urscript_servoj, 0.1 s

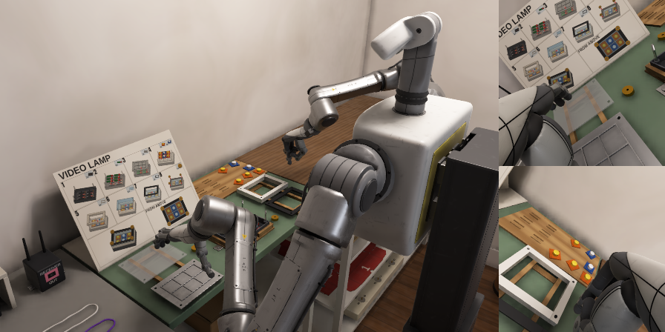R joints 55 82 -65 120 -129 57 -115, 541 -311 123, 0 0 -100, 100 0 0, 0, tips 21 47 99, 18 60 137, 7 47 80, -11 43 71. L joints 0 41 -22 142 14 -90 44, 460 287 78, 2 0 -100, -100 0 -2, 104, tips 6 39 115, 25 -143 112, 6 -142 113, -11 -143 108. Torso joints 796. Base. Camera -246 914 830, 56 -70 -45, -78 -63 1
servoj([0.9563, 1.4315, -1.1305, 2.0995, -2.2525, 0.9961, -2.0131]) # right
rq_move(255) # right
set_thumb([0.021, 0.047, 0.099]) # right
set_index([0.018, 0.060, 0.137]) # right
set_middle([0.007, 0.047, 0.080]) # right
set_ring([-0.011, 0.043, 0.071]) # right
servoj([0.0021, 0.7080, -0.3898, 2.4813, 0.2418, -1.5777, 0.7655]) # left
rq_move(0) # left
set_thumb([0.006, 0.039, 0.115]) # left
set_index([0.025, -0.143, 0.112]) # left
set_middle([0.006, -0.142, 0.113]) # left
set_ring([-0.011, -0.143, 0.108]) # left
set_torso([0.796])
set_base([0.000, 0.000, 0.0000])

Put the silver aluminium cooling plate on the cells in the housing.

rq_move(114) # right
set_thumb([0.009, -0.005, 0.135]) # right
set_index([0.017, 0.111, 0.135]) # right
set_middle([0.006, 0.047, 0.081]) # right
set_index([0.025, -0.142, 0.112]) # left
